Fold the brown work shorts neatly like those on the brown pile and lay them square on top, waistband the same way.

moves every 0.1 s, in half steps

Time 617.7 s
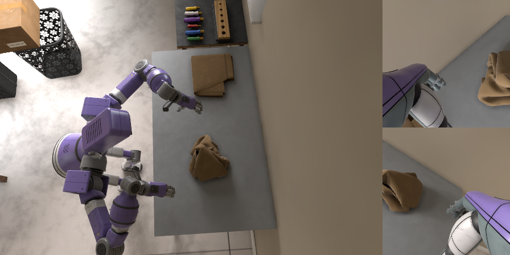C571 R461842287500600500600500493096t515488623i521606624m504606625r487607622e412820223 L495841391500600500400500508096t515512623i521394624m504394625r487393622e433830447

hold
L499496512500496500500
L500488530500488500500
L500480553500480500500
L498476572500476500500
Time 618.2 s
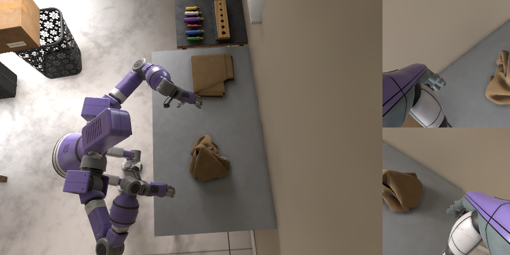C571 R461842287500600500600500493096t515488623i521606624m504606625r487607622e412820223 L494838399500600500400500497096t515512623i521394624m504394625r487393622e431830448

L497470586500470500500
L497466596500466500500
L499464600500462500500
L498464604502462501500
L499464603503462500500e480482510
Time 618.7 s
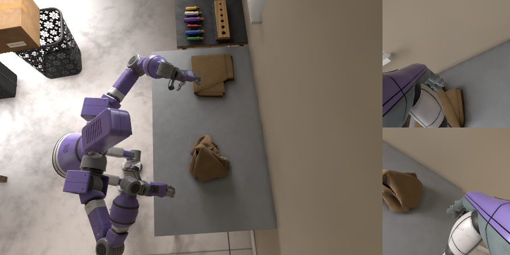C571 R461842287500600500600500493096t515488623i521606624m504606625r487607622e412820223 L494829426500600500406500465096t515512623i521394624m504394625r487393622e424827453

L499464600501464498500
L498462602500464500500
L498464602502464501500
L498466597503464500500
L498470587503468500500
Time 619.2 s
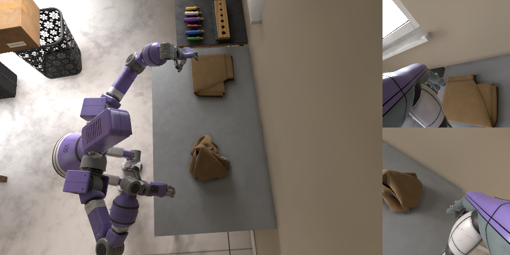C571 R461842287500600500600500493096t515488623i521606624m504606625r487607622e412820223 L493819453500600499423500436096t515512623i521394624m504394625r487393622e422823454

L498474572503472500500
L500480553501480498500
L500488533501488498500
L501494516
L500500503502498501500
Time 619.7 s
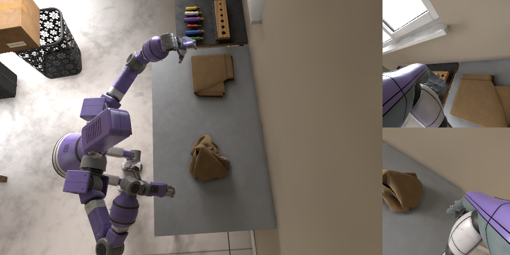C571 R461842287500600500600500493096t515488623i521606624m504606625r487607622e412820223 L493815463500600500433500426096t515512623i521394624m504394625r487393622e423820452

L501500498
hold
hold
hold
L513506487501508498500
L528512474501516498500
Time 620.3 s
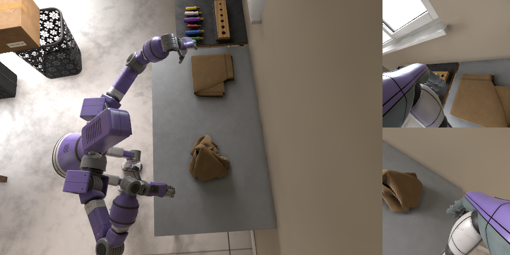C571 R461842287500600500600500493096t515488623i521606624m504606625r487607622e412820223 L493816463500600500432500426096t515512623i521394624m504394625r487393622e424820452

L542518459501522498500e510504493
L550522448501526498500e516502489
L555526439500532497500
L558530434500536497500
L561534434501536496500
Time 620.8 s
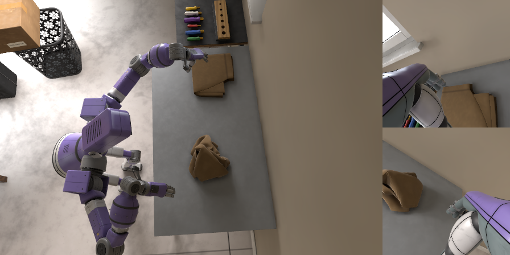C571 R461842287500600500600500493096t515488623i521606624m504606625r487607622e412820223 L507822448502600501415502448096t515512623i521394624m504394625r487393622e429822449

L560536432501536496500
L557536433501536496500
L554536436501536496500
L552538436500536497500
L549538437500538497500
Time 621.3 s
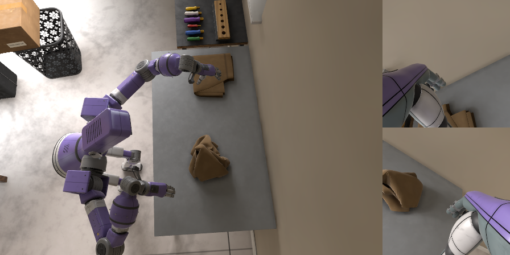C571 R461842287500600500600500493096t515488623i521606624m504606625r487607622e412820223 L521831432505600501403505476096t515512623i521394624m504394625r487393622e437826443

L546538437501536496500
L544542436501536496500
L540542438501536496500e523514477
L539542439498536496500e521514476
L537544442498536496500
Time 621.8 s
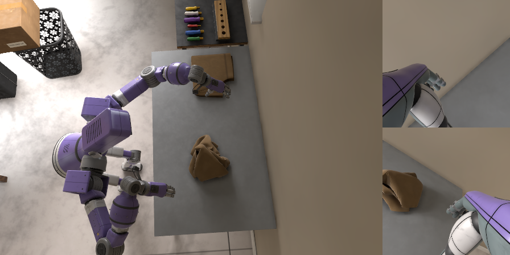C571 R461842287500600500600500493096t515488623i521606624m504606625r487607622e412820223 L534843413508600499401508513096t515512623i521394624m504394625r487393622e443830436

L536546440498536496500
L536548440498536496500
L535548441498536496500
L532550442498536496500
L528548444498536496500
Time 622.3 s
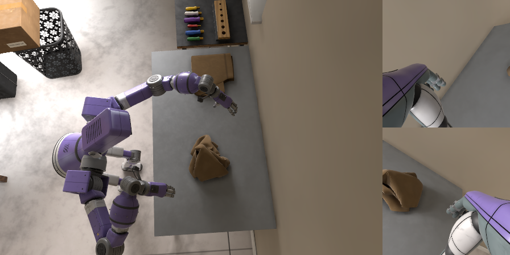C571 R461842287500600500600500493096t515488623i521606624m504606625r487607622e412820223 L544856397510599494412511545096t515512623i521394624m504394625r487393622e451836425

L526548447500534497500
L524544453500530497500
L516536462500524497500
L511526473500516497500
L507514485500508497500
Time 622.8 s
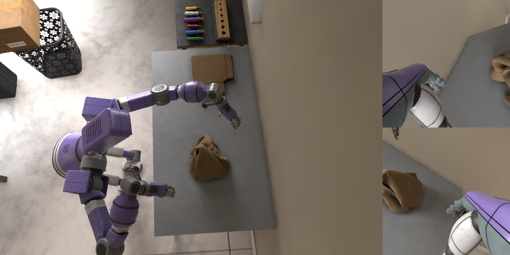C571 R461842287500600500600500493096t515488623i521606624m504606625r487607622e412820223 L549866385510599491426513566096t515512623i521394624m504394625r487393622e457837412

hold
L500500500500500500500
hold
hold
R512508507500496500500t500502501i500498501m500497500r500497500
R529516515500492500500t500508501i500492501m500492500r500492500
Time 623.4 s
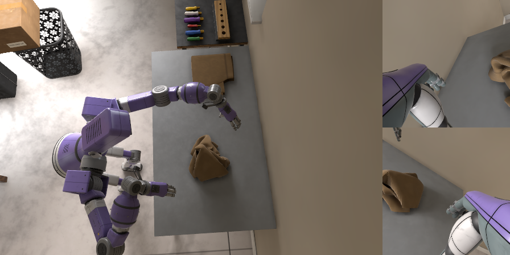C571 R463843288500600500600500494096t515489624i521604625m504604625r487604622e412820223 L549867385511599491427514567096t515512623i521394624m504394625r487393622e457837411

R547526524500488500500t500507501i500492501m500499500r500495500
R560534531500484500500t500513503i500493502m500495500r500493500
R567538534500480500500t500502500i500499500m500498500r500498500
R570540537501480498500t500502499i500497499m500495500r500496500
R569538535501482498500i500500499m500495500
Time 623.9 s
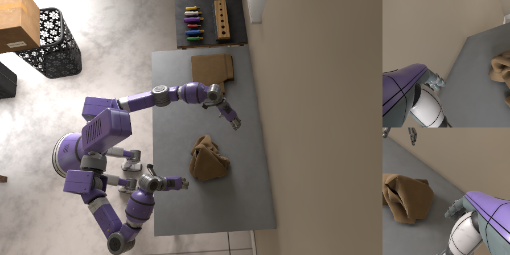C571 R480852297499600500599501510082t515499625i521595626m504598625r488596622e422825228 L549867385511599491427514567096t515512623i521394624m504394625r487393622e457837411

R569538535501482498500t500503500i500499500m500498500
R569538535501480498500t501522500i500488501m500492500r500499500
R567538534501480498500t500499500i500499500m500499500
R555530527500486497500
R535520520500490497500e518502519
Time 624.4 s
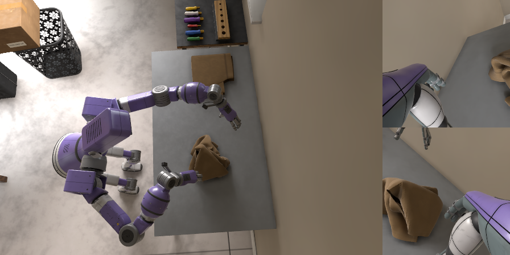C571 R496861305500600500597501526077t515501625i521593626m504594625r488595622e432830237 L550867385510599491427514567096t515512623i521394624m504394625r487393622e457837411

R517510511e508500509
Rt500499500e502500501
hold
hold
R505500516t500497500i500503500m500503500r500503500
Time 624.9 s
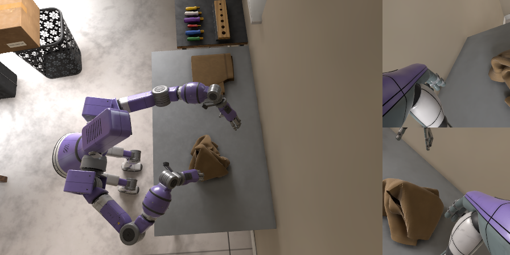C571 R497862306500600500596500527080t515499624i521594626m504595625r488595622e433830238 L549867385510599491427514567096t515512623i521394624m504394625r487393622e457837411

R513500535500498500500
R518500552500496500500
R522498563500496500500
R525498572500496500500
R527500576500496500500
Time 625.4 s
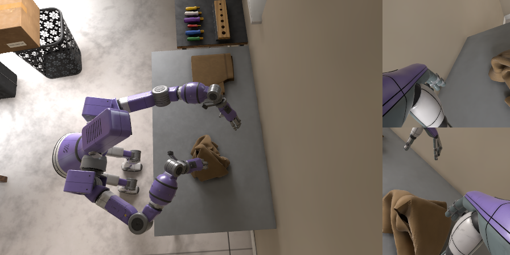C571 R503862322500600500595500530086t515496624i521597626m504597625r488598622e442829249 L549867385510599491427514567096t515512623i521394624m504394625r487393622e457837411

R527500576501494498500
R527502574501494498500
R525508575501496498500 L500500500
R524518574501496498500
R521538564500496500500
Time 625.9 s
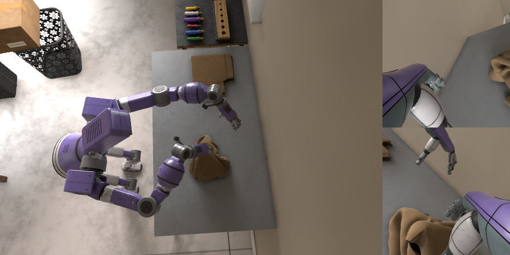C571 R510865342500600500594500535086t515496624i521597626m504597625r488598622e450829267 L549867385510599491427514567096t515512623i521394624m504394625r487393622e457837411

R517554546
R510560526 L500500500
R504564511501500498500
R500558503
R500544500
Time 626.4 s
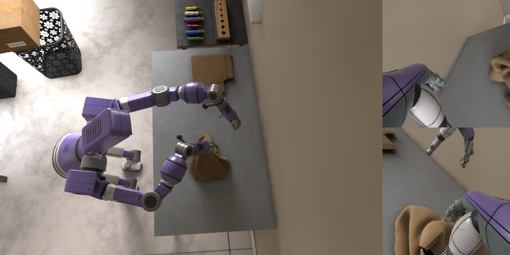C571 R512880347500600500594500535086t515496624i521597626m504597625r488598622e452837273 L549867385510599491427514567096t515512623i521394624m504394625r487393622e457837411

R498526499
hold
hold
hold
Rt500505500i500496500m500495500r500495500
hold
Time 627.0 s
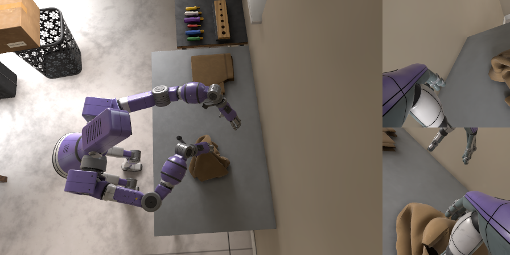C571 R512882347500600500594500535080t515499625i521595626m504595625r488595622e451839272 L549867385510599491427514567096t515512623i521394624m504394625r487393622e457837411

Rt500504500i500496500m500495500r500495500
Rt500504500i500496500m500495500r500495500
Rt500504500i500496500m500495500r500495500
Rt500504500i500496500m500495500r500495500
Rt500504500i500496500m500495500r500495500
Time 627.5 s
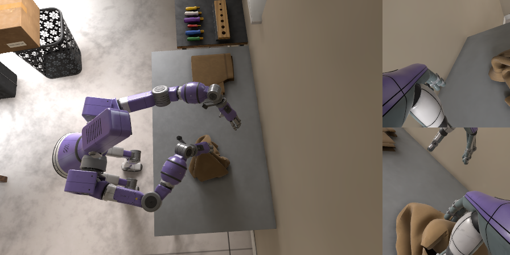C571 R512882347500600500594500535067t515505624i521588626m504587625r488588622e451838272 L549867385510599491427514567096t515512623i521394624m504394625r487393622e457837411

Rt500504500i500496500m500495500r500495500
Rt500504500i500496500m500495500r500495500
Rt500504500i500496500m500495500r500495500
Rt500504500i500496500m500495500r500495500
Rt500504500i500496500m500495500r500495500
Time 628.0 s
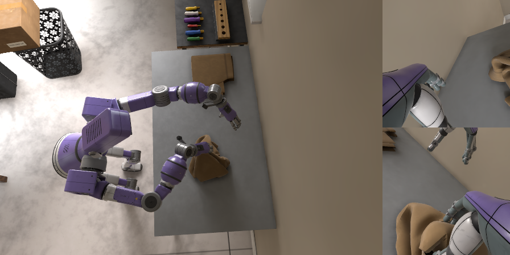C571 R512882347500600500594500535054t515511624i521582626m504579625r488580622e451838272 L549867385510599491427514567096t515512623i521394624m504394625r487393622e457837411

Rt500504500i500495500m500495500r500495500
Rt500504500i500495500m500495500r500495500
Rt500504500i500495500m500495500r500495500
Rt500504500i500494500m500495500r500495500
Rt500504500i500494500m500495500r500495500
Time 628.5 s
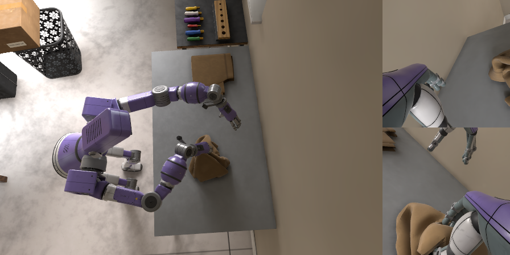C571 R512882347500600500594500535040t515517624i521574626m504571625r488572622e451838272 L549867385510599491427514567096t515512623i521394624m504394625r487393622e457837411

Rt500505500i500494500m500495500r500495500
Rt500505500i500494500m500495500r500495500
Rt500505500i500494500m500495500r500495500
Rt500505500i500494500m500495500r500495500
Rt500505500i500494500m500495500r500494500
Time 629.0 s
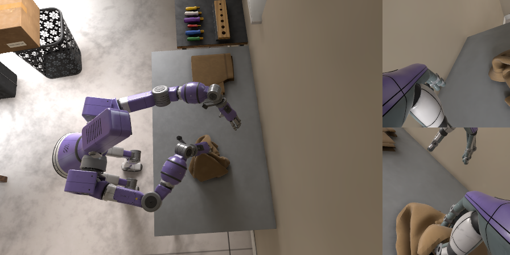C571 R512882347500600500594500535024t515524625i521564626m504563625r488565622e451838272 L549867385510599491427514567096t515512623i521394624m504394625r487393622e457837411

Rt500506500i500493500m500495500r500494500
Rt500506500i500493500m500495500r500494500
Rt500506500i500493500m500495500r500494500
Rt500506500i500493500m500494500r500494500
Rt500506500i500493500m500494500r500494499
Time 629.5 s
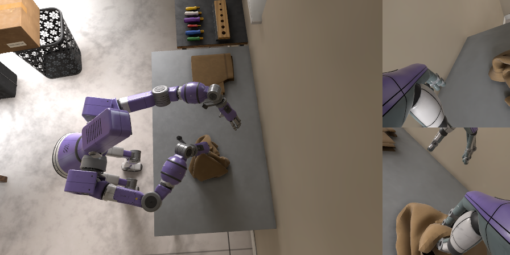C571 R512882347500600500594500535009t515531625i521555626m504555626r488556622e451838272 L549867385510599491427514567096t515512623i521394624m504394625r487393622e457837411

Rt500506499i500492498m500494499r500494499
Rt500507500m500494500r500494500
Rt500504499i500497499m500497500r500494500
Rt502522493i499489496m500495497
Rt505539482i497480490m501489494
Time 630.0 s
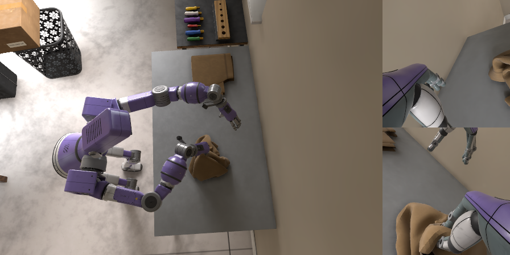C571 R512882347500600500594500535001t515533625i522548625m504550626r487548622e451838272 L549867385510599491427514567096t515512623i521394624m504394625r487393622e457837411

Rt507549471i496473484m501486491
Rt507548472
Rm500485491
hold
hold
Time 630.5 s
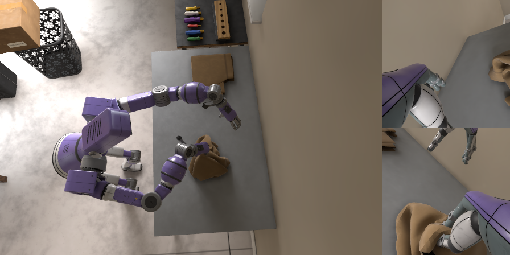C571 R512882347500600500594500535000t515535625i521549625m503550626r487548622e451838272 L549867385510599491427514567096t515512623i521394624m504394625r487393622e457837411

hold
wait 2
R500486497501500498500
R498470496
R496454492501502496500
R494442488502504494500
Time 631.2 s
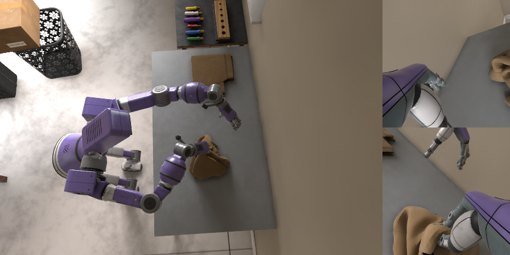C571 R511875346503600501594497534000t515535625i521549625m503550626r487548622e451836271 L549867385510599491427514567096t515512623i521394624m504394625r487393622e457837411

R492432481502504494500
R490430480502504494500
R488434476500506493500
R488438473500506493500
R488442470500506493500
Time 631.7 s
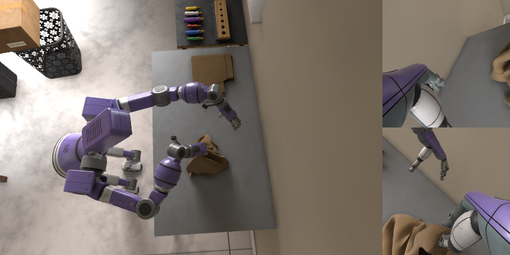C571 R509857340509600503595490530000t515535625i521550625m503550626r487548622e449828265 L549867385510599491427514567096t515512623i521394624m504394625r487393622e457837411

R486446469500508493500
R484448465502510491500
R483450459502510491500
R481450455502508491500
R480452454502508491500
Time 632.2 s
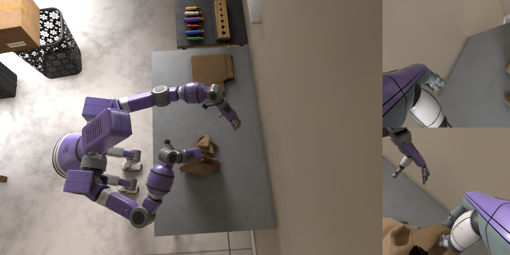C571 R504844329518598503596482522000t515535625i521550625m503550626r487547622e445822256 L549867385510599491427514567096t515512623i521394624m504394625r487393622e457837411

R479454451502510491500
R480456447500510493500
R478458443502510491500
R476460439500510490500
R476462436500508490500
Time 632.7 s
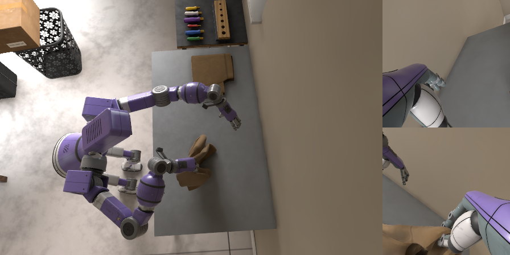C571 R499833314527596502595473512000t515535625i521550625m503550626r487547622e437819244 L549867385510599491427514567096t515512623i521394624m504394625r487393622e457837411

R474462432502508491500
R472468428500510493500
R472472428500510493500
R474474429502508491500
R478480437500508493500
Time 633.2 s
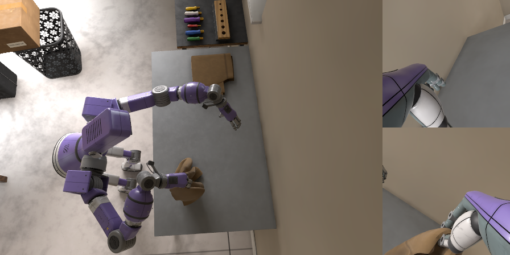C571 R492825295535594501593465504000t514535625i521550625m503550626r487547622e424819231 L549867385510599491427514567096t515512623i521394624m504394625r487393622e457837411

R481486450501506496500
R485488461501504496500
R491494478
R496498492500502500500
hold
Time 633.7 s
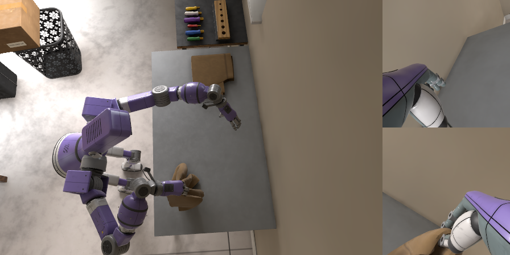C571 R490823288537593501593463501000t514535625i521550625m503550626r487547622e417820226 L549867385510599491427514567096t515512623i521394624m504394625r487393622e457837411

hold
hold
hold
hold
hold
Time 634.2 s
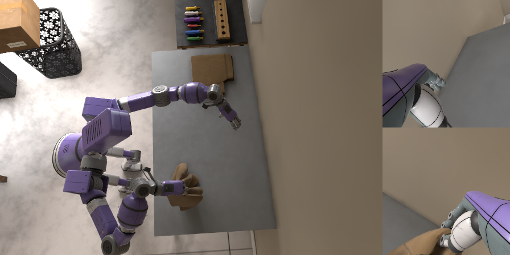C571 R490823288537593501593463501000t514535625i521550625m503550626r487547622e417820226 L549867385510599491427514567096t515512623i521394624m504394625r487393622e457837411

hold
R500498500
hold
hold
hold
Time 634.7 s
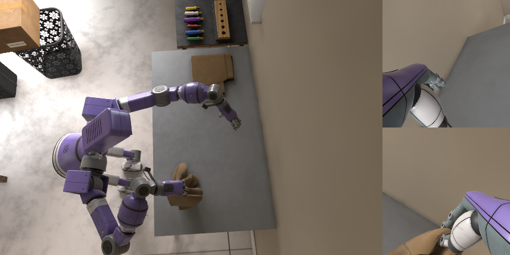C571 R490823288537593501593463501000t514535625i521550625m503550626r487547622e417820226 L549867385510599491427514567096t515512623i521394624m504394625r487393622e457837411

hold
hold
hold
hold
hold
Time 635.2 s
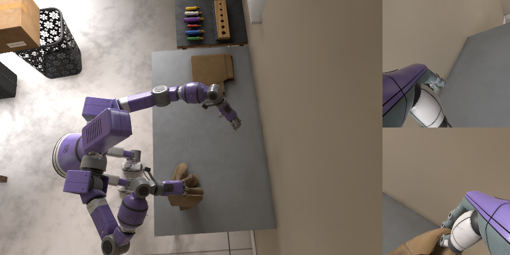C571 R490823288537593501593463501000t514535625i521550625m503550626r487547622e417820226 L549867385510599491427514567096t515512623i521394624m504394625r487393622e457837411

hold
hold
hold
hold
hold
